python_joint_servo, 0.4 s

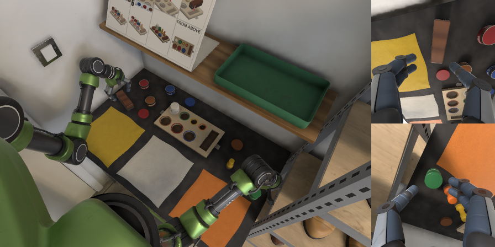R joints 19 7 109 -22 -82 -149, 512 -407 89, 0 0 -100, -60 80 0, 60, tips 0 -39 146, 12 38 147, -12 38 147. L joints 24 8 112 25 -88 146, 522 370 111, 0 0 -100, 96 -28 0, 66, tips 0 42 145, 12 -41 147, -12 -41 147. Torso joints 599. Base. Camera 131 -308 991, 43 30 -85, 59 -80 1
right.servo_j([0.324, 0.127, 1.907, -0.378, -1.437, -2.600])
right.gripper.move(0.060)
right.move_thumb(0.000, -0.039, 0.146)
right.move_index(0.012, 0.038, 0.147)
right.move_middle(-0.012, 0.038, 0.147)
left.servo_j([0.426, 0.147, 1.950, 0.430, -1.528, 2.545])
left.gripper.move(0.066)
left.move_thumb(0.000, 0.042, 0.145)
left.move_index(0.012, -0.041, 0.147)
left.move_middle(-0.012, -0.041, 0.147)
torso.move(0.599)
base.move(0.000, 0.000, 0.000)

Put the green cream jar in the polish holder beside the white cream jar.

right.servo_j([0.324, 0.113, 1.867, -0.381, -1.386, -2.580])
right.gripper.move(0.061)
right.move_thumb(0.000, -0.040, 0.146)
right.move_index(0.012, 0.039, 0.147)
right.move_middle(-0.012, 0.039, 0.147)
